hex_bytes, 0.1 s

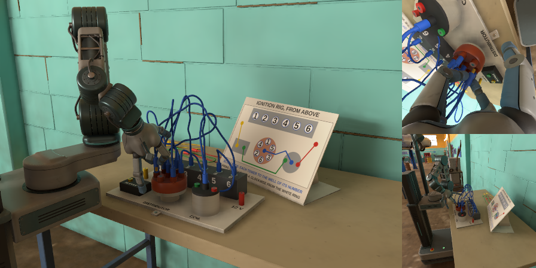R -143 384 1094, 25 79 56, -91 -1 41, 9, tips 0 -14 155, 98 0 155, 0 14 157, -98 0 156. Base. Camera 529, -1 27 96, 100 2 0

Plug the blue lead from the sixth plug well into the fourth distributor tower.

7DE7FE847800800800FFF800800800800800800800800800800800800800800800
